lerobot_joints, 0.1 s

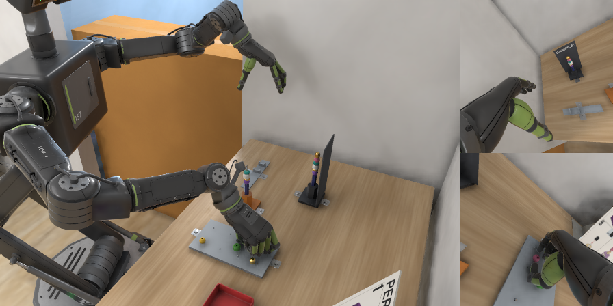R joints 80 43 -92 82 -133 64 -107, 623 -272 786, 2 0 -100, 93 -35 1, 14, tips 17 27 106, 17 68 107, 6 43 73, -10 40 65, -21 39 59. L joints 91 23 -61 82 56 -97 48, 597 107 1046, 0 0 -100, -100 0 0, 96, tips 15 12 123, 21 -106 124, 4 -106 125, -13 -107 122, -28 -104 102. Torso joints 323. Base. Camera 660 -936 1515, -12 82 -56, 99 14 -1
{"right_j1.pos": 79.7, "right_j2.pos": 42.8, "right_j3.pos": -92.4, "right_j4.pos": 82.3, "right_j5.pos": -132.8, "right_j6.pos": 63.9, "right_j7.pos": -106.9, "right_grip.pos": 14, "right_thumb_x.pos": 16.8, "right_thumb_y.pos": 26.6, "right_thumb_z.pos": 106.0, "right_index_x.pos": 17.3, "right_index_y.pos": 67.5, "right_index_z.pos": 106.8, "right_middle_x.pos": 6.2, "right_middle_y.pos": 43.4, "right_middle_z.pos": 73.1, "right_ring_x.pos": -9.9, "right_ring_y.pos": 40.0, "right_ring_z.pos": 65.1, "right_little_x.pos": -21.3, "right_little_y.pos": 39.1, "right_little_z.pos": 58.7, "left_j1.pos": 91.5, "left_j2.pos": 23.2, "left_j3.pos": -60.7, "left_j4.pos": 81.8, "left_j5.pos": 55.8, "left_j6.pos": -97.0, "left_j7.pos": 47.9, "left_grip.pos": 100, "left_thumb_x.pos": 15.1, "left_thumb_y.pos": 12.0, "left_thumb_z.pos": 123.1, "left_index_x.pos": 21.1, "left_index_y.pos": -105.7, "left_index_z.pos": 124.2, "left_middle_x.pos": 4.0, "left_middle_y.pos": -106.2, "left_middle_z.pos": 125.3, "left_ring_x.pos": -12.5, "left_ring_y.pos": -106.9, "left_ring_z.pos": 121.5, "left_little_x.pos": -28.1, "left_little_y.pos": -104.4, "left_little_z.pos": 102.2, "t1.pos": 322.9, "forward.pos": 0.0, "left.pos": 0.0, "turn_left.pos": 0.0}

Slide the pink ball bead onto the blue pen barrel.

{"right_j1.pos": 79.6, "right_j2.pos": 42.8, "right_j3.pos": -92.4, "right_j4.pos": 82.4, "right_j5.pos": -132.9, "right_j6.pos": 63.8, "right_j7.pos": -106.8, "right_grip.pos": 14, "right_thumb_x.pos": 16.8, "right_thumb_y.pos": 26.6, "right_thumb_z.pos": 106.1, "right_index_x.pos": 17.1, "right_index_y.pos": 67.0, "right_index_z.pos": 107.0, "right_middle_x.pos": 6.4, "right_middle_y.pos": 43.4, "right_middle_z.pos": 74.1, "right_ring_x.pos": -10.0, "right_ring_y.pos": 40.0, "right_ring_z.pos": 66.1, "right_little_x.pos": -21.2, "right_little_y.pos": 39.2, "right_little_z.pos": 59.0, "left_j1.pos": 91.5, "left_j2.pos": 23.2, "left_j3.pos": -60.7, "left_j4.pos": 81.8, "left_j5.pos": 55.8, "left_j6.pos": -97.0, "left_j7.pos": 47.9, "left_grip.pos": 100, "left_thumb_x.pos": 15.1, "left_thumb_y.pos": 12.0, "left_thumb_z.pos": 123.1, "left_index_x.pos": 21.1, "left_index_y.pos": -105.6, "left_index_z.pos": 124.2, "left_middle_x.pos": 4.0, "left_middle_y.pos": -106.2, "left_middle_z.pos": 125.3, "left_ring_x.pos": -12.5, "left_ring_y.pos": -106.9, "left_ring_z.pos": 121.5, "left_little_x.pos": -28.1, "left_little_y.pos": -104.4, "left_little_z.pos": 102.2, "t1.pos": 322.9, "forward.pos": 0.1, "left.pos": 0.0, "turn_left.pos": 0.0}
